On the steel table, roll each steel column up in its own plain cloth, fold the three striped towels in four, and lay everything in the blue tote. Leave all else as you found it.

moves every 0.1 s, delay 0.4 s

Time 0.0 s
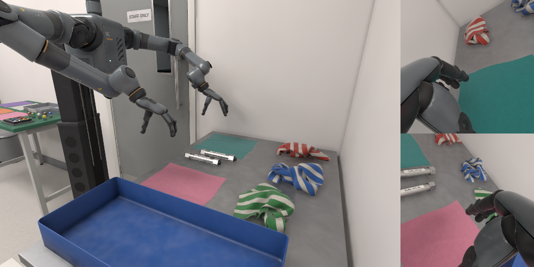C519 R464565448499600500600501493096t517487622i529606624m506607625r482607621e373476405 L522570540500600500400500507096t517513622i529394624m506393625r482393621e462484615

hold
B502500495
B506500483
B512500467
R501501498 L501501498 B518499451
L502501497 B522499439
L502501496 B524498432
R499500499 L500500498 B525498431
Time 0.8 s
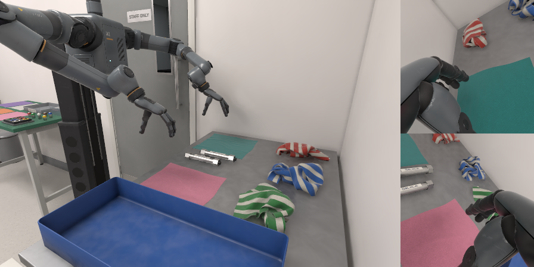C519 R462565444499600499599501489096t517487622i529606624m506607625r482607621e369476404 L524570534500600500401500511096t517513622i529394624m506393625r482393621e468484611

B525498432
B524499439
B520499447
B515499459
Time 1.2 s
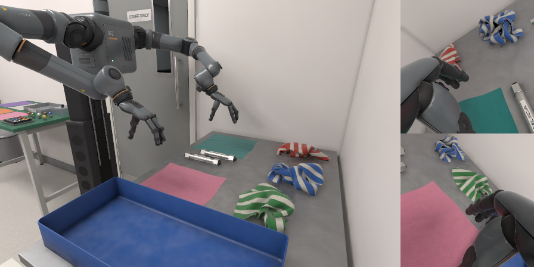C519 R454565427499600500596501472096t517487622i529606623m506607625r482607621e358476405 L531570505500600500404500528096t517513622i529394624m506393625r482393621e486484595

R500500501 B510500474
L499498502 B504500491
R500499502 L500498504
L500499504
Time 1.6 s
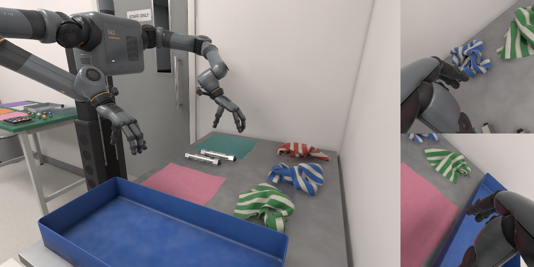C519 R443565412499600500589501454096t517487622i529606623m506607625r482607621e342475409 L533570473500600501411500546096t517513622i529394623m506393625r482393621e508484566

hold
hold
hold
hold
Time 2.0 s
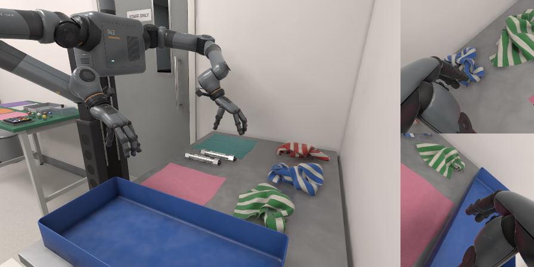C519 R442565411499600500588501453096t517487622i529606623m506607625r482607621e341476409 L533570471500600501412500547096t517513622i529394623m506393625r482393621e509483564

hold
hold
hold
hold
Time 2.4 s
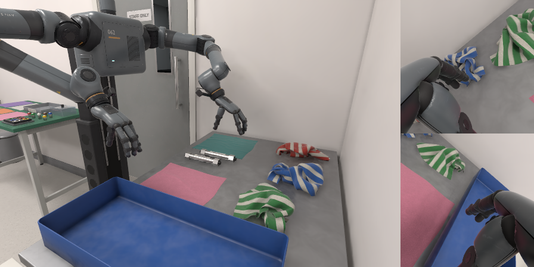C519 R442565411499600500588501453096t517487622i529606623m506607625r482607621e341476409 L533570471500600501412500547096t517513622i529394623m506393625r482393621e509484564

L499501499500500501500
L495502498498499503500
L490502497496497506500
L486503495495495509500e500501499
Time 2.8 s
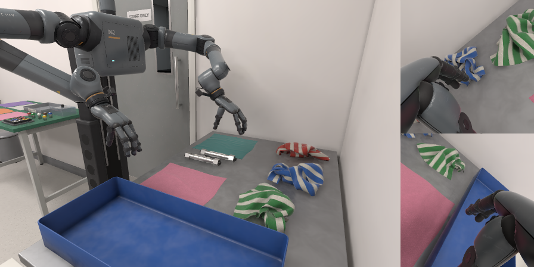C519 R442565411499600500588501453096t517487622i529606623m506607625r482607621e341476409 L533570471500600500412500547096t517513622i529394623m506393625r482393621e509484564

L482504493494494512500e500501499
L478505490492492514500e499505501
L475504488490490517500e498509502
L472502486489488521500e498509502
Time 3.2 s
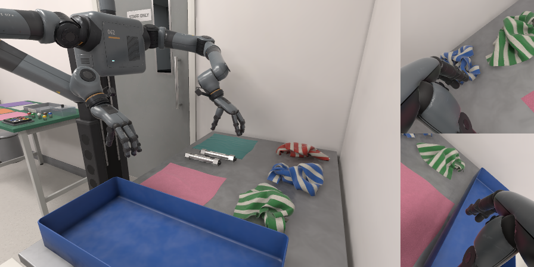C519 R442565411499600500588501453096t517487622i529606623m506607625r482607621e341476409 L528571469492600495410495544096t517513622i529394623m506393625r482393621e509484564

L470499484488486524500e499507501
L469496482487483526500e498509502
L470492479486480528500e498509503
L472488477485478531500e497511503
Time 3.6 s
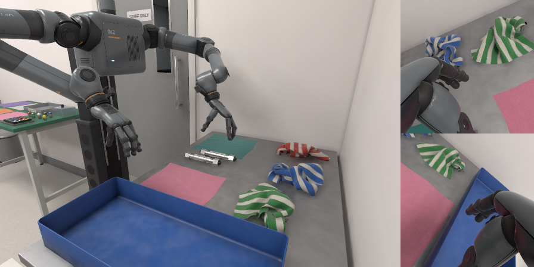C519 R442565411499600500588501453096t517487622i529606623m506607625r482607621e341476409 L519572465473594481408480534096t517513622i529394623m506393625r482393621e509486564

L476485477486476534500e497512502
L483480476486473536500e496514504
L490478476486470538500e496514504
L498477477487468540500e495515504
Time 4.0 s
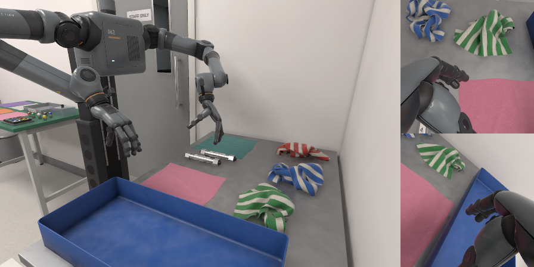C519 R442565411499600500588501453096t517487622i529606623m506607625r482607621e341476409 L503568453446566448418445515096t517513622i529394623m506393625r482393621e508492565

L507476480489468541500e495514505
L515478483490468541500e496511504
L521480487491468540500e497508504
L525482491492469539500e497507505
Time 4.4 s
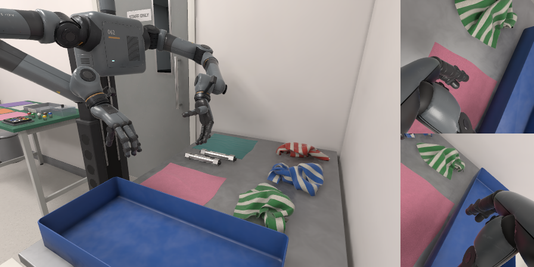C519 R442565411499600500588501453096t517487622i529606623m506607625r482607621e341476409 L498559443449527419450413502096t517513622i529394623m506393625r482393621e506496566

L528484496493471537500e498504505
L529488500495473535500e500500505
L529491502497476533500e501497504
L527493504498478531500e502494504
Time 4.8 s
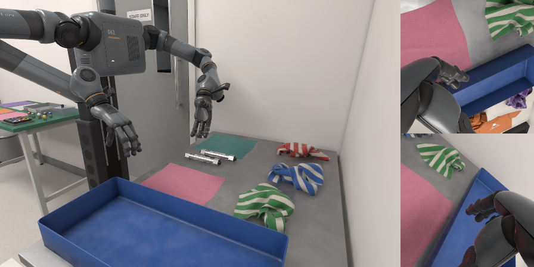C519 R442565411499600500588501453096t517487622i529606623m506607625r482607621e341476409 L507548435488493401508401506096t517513622i529394623m506393625r482393621e505500567

L524496507499479529500e503491504
L522501510501480527500e503491505
L520504512502481526500e504488504
L517509514504482526500e504487504
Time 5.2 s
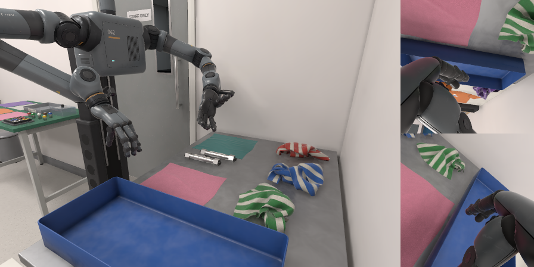C519 R442565411499600500588501453096t517487622i529606623m506607625r482607621e341476409 L523543436536493407555421527096t517513622i529394623m506393625r482393621e505499569

L514514516505482526500
L509520519507482527500
L506520521508483526500e503487504
L502521522508484525500
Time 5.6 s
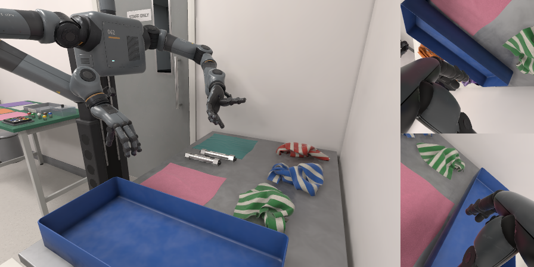C519 R442565411499600500588501453096t517487622i529606623m506607625r482607621e341476409 L533545441560515421571446544096t517513622i529394623m506393625r482393621e507494571

L497523524509484525500e502488505
L493523525510485524500e502488504
L488523526510486524500e502488503
L485521526510487523500e502488503
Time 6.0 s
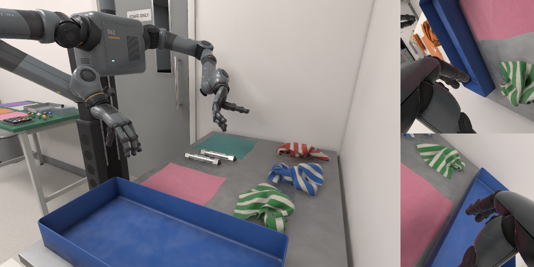C519 R442565411499600500588501453096t517487622i529606623m506607625r482607621e341476409 L535554450566543438575467557096t517513622i529394623m506393625r482393621e508490572

L482519525510488522500e501490504
L480516524510489521500
L478514523510490520500
L477512522510491518500
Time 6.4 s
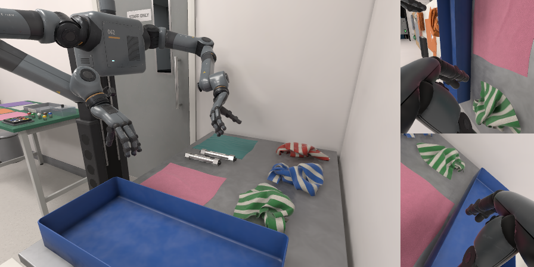C519 R442565411499600500588501453096t517487622i529606623m506607625r482607621e341476409 L530566463554576463569487571096t517513622i529394623m506393625r482393621e508485574

L477509520509492517500e501491501
L478507518508493516500e501492500
L479505516507494515500e501493500
L481504515506494513500e500495503
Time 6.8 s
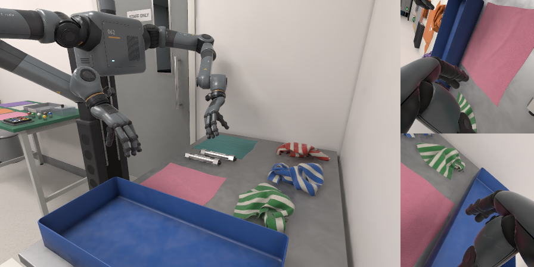C519 R442565411499600500588501453096t517487622i529606623m506607625r482607621e341476409 L522573472535591479561495579096t517513622i529394623m506393625r482393621e509482576

L484502512506495511500e500496501
L485501510505497509500e500497501
L487501508504498507500e500498501
L491500506503498505500e500498501
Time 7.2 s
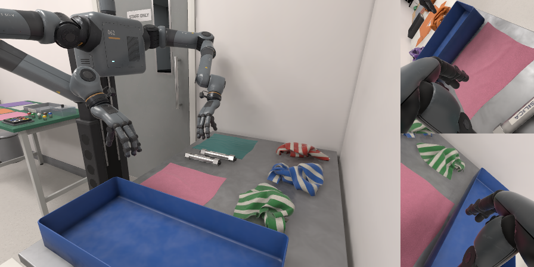C519 R442565411499600500588501453096t517487622i529606623m506607625r482607621e341476409 L511576480515599492553499585096t517513622i529394623m506393625r482393621e509479576

L495500504502498504500e500499500
hold
hold
L500500500
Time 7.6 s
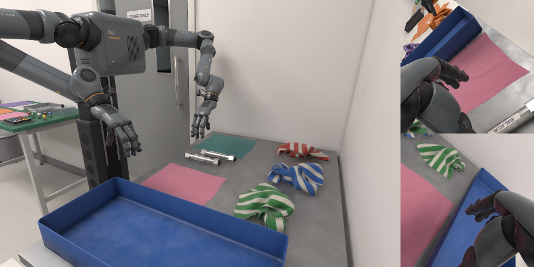C519 R442565411499600500588501453096t517487622i529606623m506607625r482607621e341476409 L504576485502600499548500588096t517513622i529394623m506393625r482393621e509477577

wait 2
L499506500t500499500i500501500r500503500
L499512501t500492502i500504501m500503500r500505500
L499515501t500498501i500501501m500502500r500502500
L500515501t500495501i499505501m500505500r500505500
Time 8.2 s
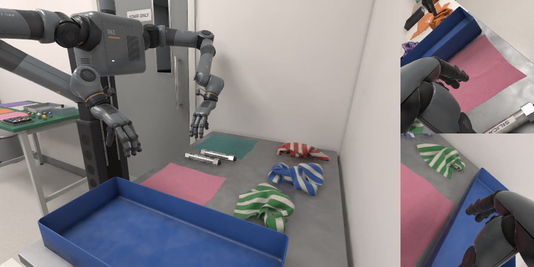C519 R442565411499600500588501453096t517487622i529606623m506607625r482607621e341476409 L504576485500600500547500588096t517513622i529394623m506393625r482393621e509477577

L500515501m500505500
L500514500t500494500i500504500m500505500r500505500
L499514500i500500499m500505500r500504500
L500514500t500495500i500498498m500505500r500505500
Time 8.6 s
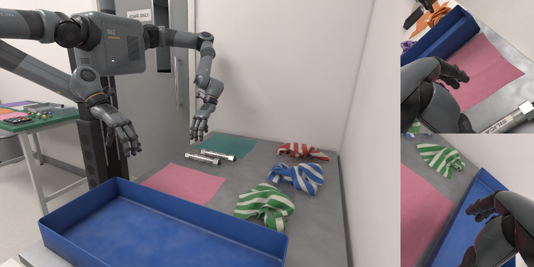C519 R442565411499600500588501453096t517487622i529606623m506607625r482607621e341476409 L503581486500600500547500588096t517509623i529396624m506395625r482397621e509481576

L499514501m500505500e500506494
L500514501t500495500i500501498m500505500r500505500
L500513500m500505500
L499513500t500495500i500504500m500505500r500505500
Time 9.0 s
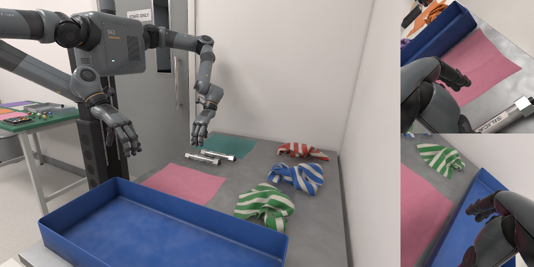C519 R442565411499600500588501453096t517487622i529606623m506607625r482607621e341476409 L503587486500600500547500588084t517503623i528405627m506401625r483402621e508484575

L500513500i500505500m500505500r500504500
L500513500t500495500i500505500m500505500r500505500
L500513500i500505500m500504500
L500513500t499495500i500505500m500505500r500505500
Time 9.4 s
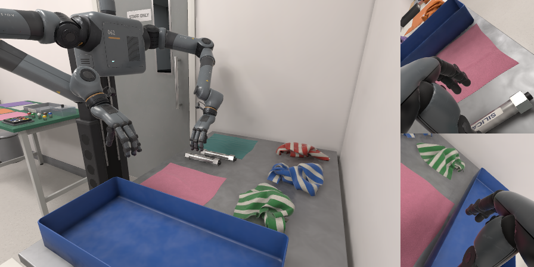C519 R442565411499600500588501453096t517487622i529606623m506607625r482607621e341476409 L503594486500600500547500588074t517498623i528405625m506408624r483408621e508489573

L500513500i500505500
L500512500t500495500i500505500m500505500r500505500
L500512501t500496500i500505500m500504500
L500512500t500495500i500503500m500501500r500505500
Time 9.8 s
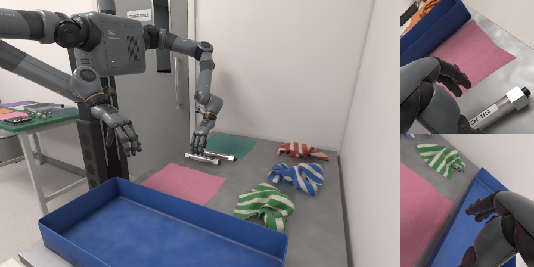C519 R442565411499600500588501453096t517487622i529606623m506607625r482607621e341476409 L503600486500600500547500588064t517493623i527411625m506413624r484413621e507493571

L500512500t501483498i499510499m500505499
L500511500t500497500i500504500m500503500
Lt501489499i499507500m500505500
L500502500t500506501i500499501m500501501
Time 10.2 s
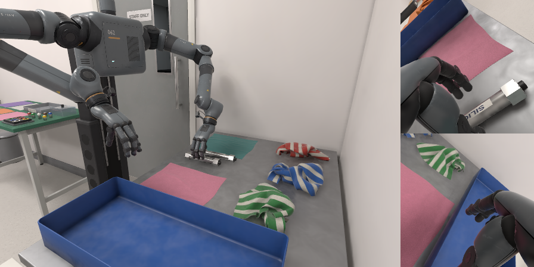C519 R442565411499600500588501453096t517487622i529606623m506607625r482607621e341476409 L503605486500600500547500588053t517488623i527417625m506419625r484418621e506498570

Li500499500
Lm500499500
Lt499498500i500504500m500503500r500503500
Lt500495500m500506500r500505500
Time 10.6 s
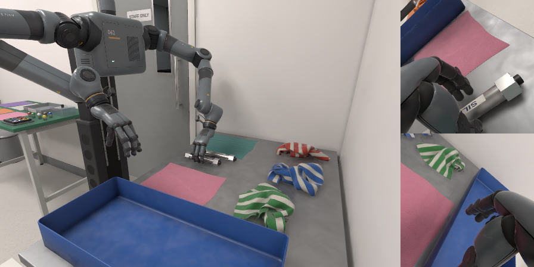C519 R442565411499600500588501453096t517487622i529606623m506607625r482607621e341476409 L503609486500600500547500588040t517480623i526423625m506422624r485421621e505500570

Li500505500
Lt500496500i499506500m500506500r500505500
Lt500496500i499506500m500506500r500505500
Lt500496500i499505500m500506500r500505500
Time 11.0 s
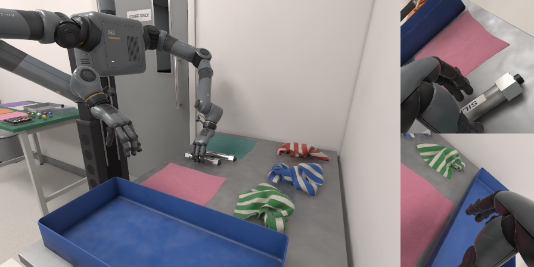C519 R442565411499600500588501453096t517487622i529606623m506607625r482607621e341476409 L503609486500600500547500588041t517482624i526425625m506424625r485423621e505500570

Lt500496500i499506500m500506500r500505500
Lt500496500i499506500m500506500r500505500
Lt500501500i499506500m500506500r500505500
Li499506500m500503500r500505500
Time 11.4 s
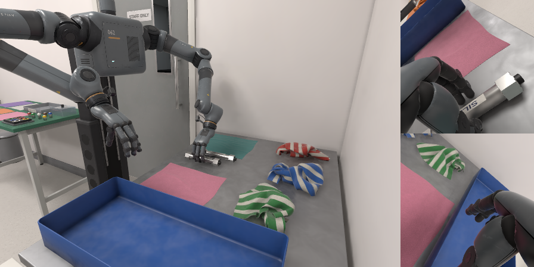C519 R442565411499600500588501453096t517487622i529606623m506607625r482607621e341476409 L503609486500600500547500588030t517477624i526431625m506430625r485428621e505500570

Lt500491498i500505498m500502498r501509500
Lt501480495i499508497m500504498
Lt502473492i499511495m500505497
Lr500505498
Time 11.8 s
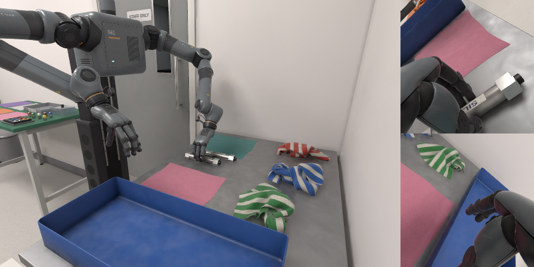C519 R442565411499600500588501453096t517487622i529606623m506607625r482607621e341476409 L503609486500600500547500588022t517475624i525437625m506437625r486434621e505500570

Lt503475492i499512496m500507498r500506498
hold
hold
L500494500e503491498
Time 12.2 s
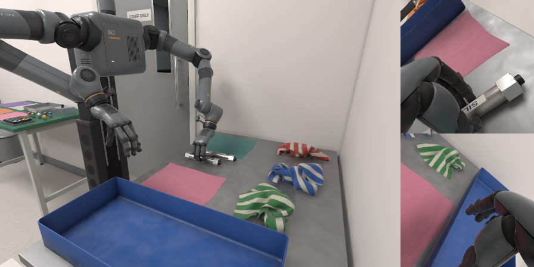C519 R442565411499600500588501453096t517487622i529606623m506607625r482607621e341476409 L503609486500600500548500588019t516474624i525439625m506438624r486439622e505500570

L500487500e504487501
L500483498e504487503
L498483499e504488503
L498484499e504489502
L499486499i499514495m500506497r500502499e503490501
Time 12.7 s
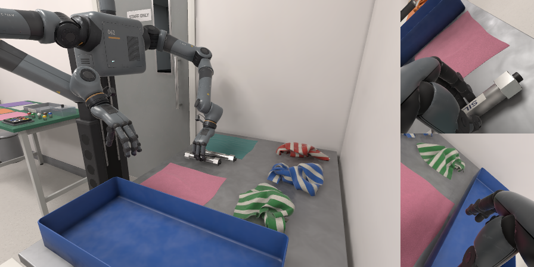C519 R442565411499600500588501453096t517487622i529606623m506607625r482607621e341476409 L503607486500600500548500588019t517474623i525438625m506438625r486440622e505499569

L499492499t501491497i499508497m500504498
L499494497500499500500m500503499r500501500
L498496496500494500500t499508505i500499502m500500503r500502501
L498496495500488500500t499506505i500499502m500500503r500502501
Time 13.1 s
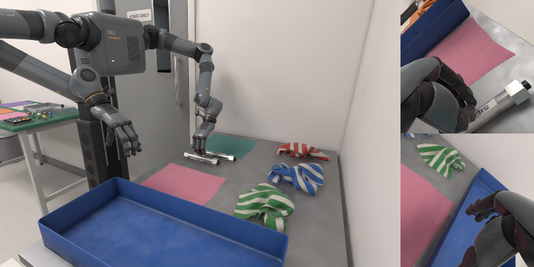C519 R442565411499600500588501453096t517487622i529606623m506607625r482607621e341476409 L503600485500600500547500588000t518456618i524446622m506445623r487445620e507493571

L497496492500486500500i500501502m500501502r500503501e503488493
L496497493500491500500t500498501i500503500m500503500e500500500
Lt501496499i500502499m500501499e499504503
Lt502487495i499507497m500504498
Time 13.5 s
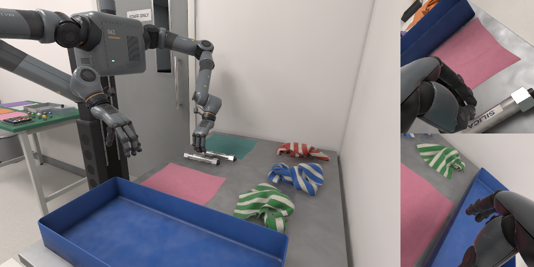C519 R442565411499600500588501453096t517487622i529606623m506607625r482607621e341476409 L502598484500600500542500591000t517459621i524446624m506446624r487446621e508490570

L500500500t502480492i499510495m500506497
L500500501500501500500t502485494i499509497m500504499r500499500
L501500504500502500500t501494498i500504499m500501500r500498500e501497498
L502500505500503500500t500508501i501493501m500492501r499492500e501496499
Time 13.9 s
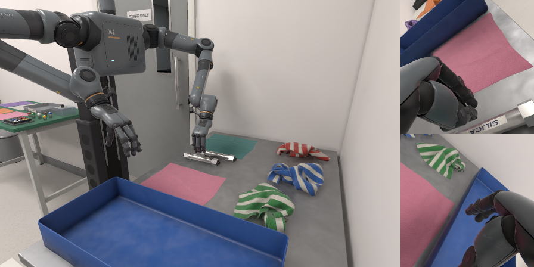C519 R442565411499600500588501453096t517487622i529606623m506607625r482607621e341476409 L501597482500600501532499595000t517460623i524447624m506448624r487449621e508488569

L502501505500503500500t500510502i501492501r499494500e501496498
L502501504500503500500t500509501i501493500m500492501r499494500
L501502504500503500500t500508500i501494500m500494500r500495500
L501502504500503500500t500505500m500495500r500495500
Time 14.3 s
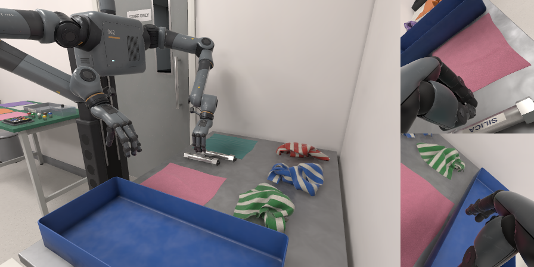C519 R442565411499600500588501453096t517487622i529606623m506607625r482607621e341476409 L502597483500600500534500594000t517457622i524447625m506449624r487447621e509487569

L501502504500504500500t500505500i500495500m500494500r499494500
L501502503500504500500t500504500
L501503503500503500500t500505500i500495500m500495500r500495500
L501503502500503500500t500505500i500496500m500496500r500496500
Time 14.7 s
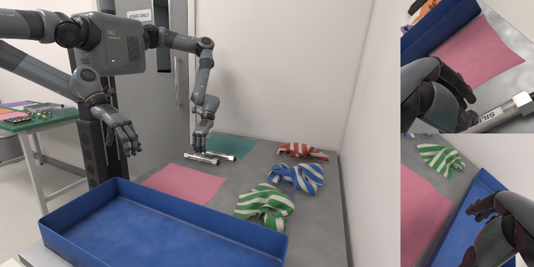C519 R442565411499600500588501453096t517487622i529606623m506607625r482607621e341476409 L502598485500600500538500592013t516468623i525438625m506439624r486439621e509487569

L501503502500503500500t500505500i501495500m500495500r500495500
L500504502500503501500t500505500i500496500m500496500r500496500
L500504501500503500500t500509500i501491500m500491500r499491500
L500505500500503500500t500508500i501492500m500492500r499492500
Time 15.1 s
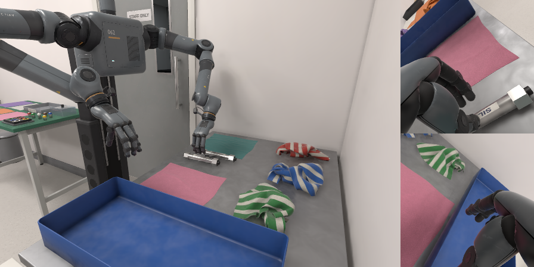C519 R442565411499600500588501453096t517487622i529606623m506607625r482607621e341476409 L503599486500600500543500590024t516473623i525433625m506433624r486433621e508490571

L500506500
L500508500
L500510500
L500511500
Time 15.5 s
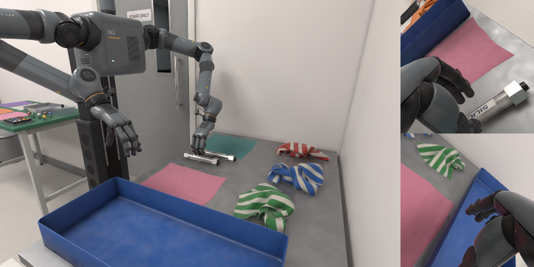C519 R442565411499600500588501453096t517487622i529606623m506607625r482607621e341476409 L503601487500600500547500588038t516480623i526426625m506426625r485426621e507492572

L500513501
L501514500
L500514500e497509494
L499511500
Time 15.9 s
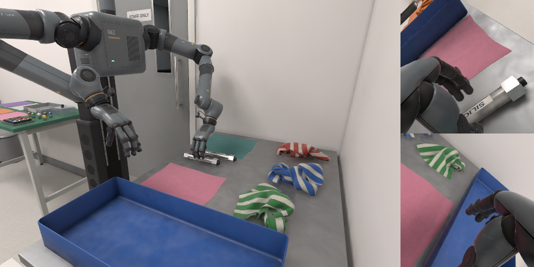C519 R442565411499600500588501453096t517487622i529606623m506607625r482607621e341476409 L503605487500600500548500588045t516484623i526422625m506422625r485422621e506496571

hold
hold
hold
L500502500
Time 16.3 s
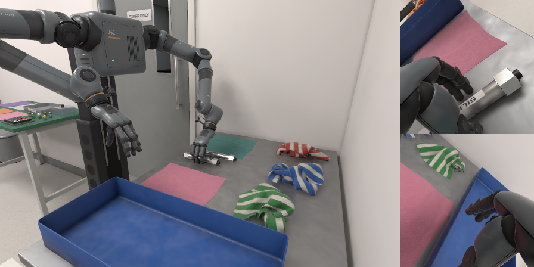C519 R442565411499600500588501453096t517487622i529606623m506607625r482607621e341476409 L503611487500600500548500588045t516484623i526422625m506422625r485422621e505500569

L500503500t501500501
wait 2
L500504501
hold
Lt500497500i500503500m500503500r500503500
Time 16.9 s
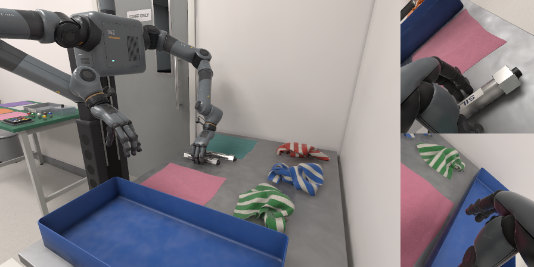C519 R441565411499600500588501453096t517487622i529606623m506607625r482607621e341476409 L503611487500600500548500588046t517485623i526422625m506422624r485422621e504501569

L500502501t500493499m500502500
L500500501t501482497i499510499m500505499r501506500
Lt502469492i499517497m500508498r500505500
Lt503466488i498520495m500511497r501506500
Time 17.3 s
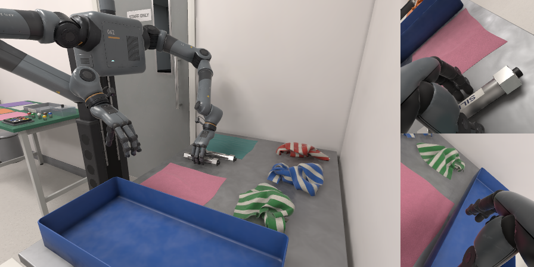C519 R441565411499600500588501453096t517487622i529606623m506607625r482607621e341476409 L503611486500600500548500588046t517485624i526422625m506422624r485422621e505501568

Li499516495m500510498r500505500
Lt503477490i499518494m500510498r500506499
Lt504477491i498519494r500506498
Lt504475490i498520494m500510498r500506498
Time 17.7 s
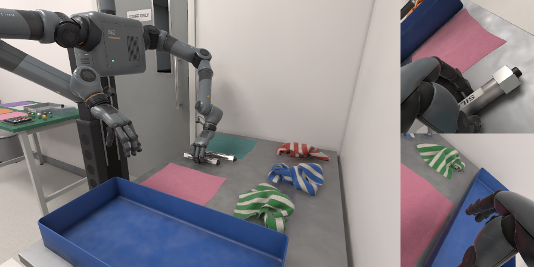C519 R442565411499600500588501453096t517487622i529606623m506607625r482607621e341476409 L503611487500600500548500588020t518467621i525432624m506429623r485428621e504501569

Lt504474489
hold
hold
L500498501
